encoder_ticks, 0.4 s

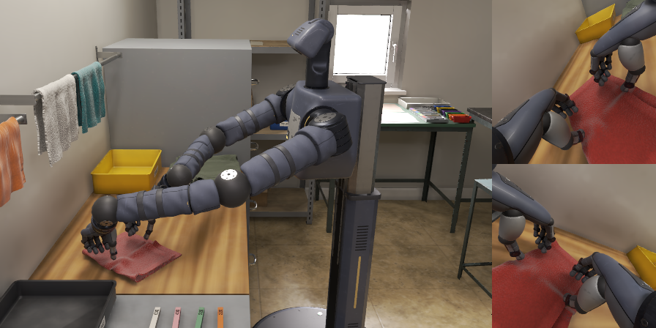R joints 68 -10 -85 61 24 -87 104, 612 128 52, 14 11 -98, 88 -46 8, 35, tips 15 22 124, 21 72 125, 4 72 125, -13 72 122, -27 75 110. L joints 71 27 -73 36 115 -65 -60, 689 217 48, -9 -16 -98, -54 84 -8, 35, tips 15 -22 124, 21 -72 125, 4 -72 125, -12 -73 122, -28 -75 110. Torso joints 672. Base. Camera 480 1458 731, -13 -93 -33, -99 14 1
2824,1929,1082,2747,2327,1062,3230,35,15,22,124,21,72,125,4,72,125,-13,72,122,-27,75,110,2858,2361,1222,2454,3352,1314,1363,35,15,-22,124,21,-72,125,4,-72,125,-12,-73,122,-28,-75,110,672,0,0,2048

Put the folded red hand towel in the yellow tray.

2822,1921,1080,2747,2318,1044,3247,48,15,15,124,21,78,125,4,78,125,-13,78,122,-28,80,110,2860,2360,1224,2448,3353,1306,1355,49,15,-14,124,21,-79,125,4,-78,125,-12,-79,122,-28,-81,109,672,0,0,2048
